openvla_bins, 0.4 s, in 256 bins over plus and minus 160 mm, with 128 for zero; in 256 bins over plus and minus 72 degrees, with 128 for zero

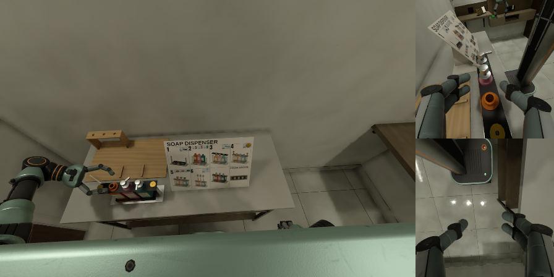R 299 391 614, 0 56 83, -5 -83 56, 60, tips 0 -39 145, 12 38 146, -12 38 146. L -427 182 686, 86 30 42, -12 90 -41, 51, tips 0 35 146, 12 -33 147, -12 -34 146. Base. Camera 1685, 0 -56 -83

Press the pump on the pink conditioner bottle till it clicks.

128 128 128 128 128 128 122 128 128 128 128 128 128 128 128 128 129 128 127 126 124 127 93 128 124 129 128 132 128 128 132 128 128 128 128
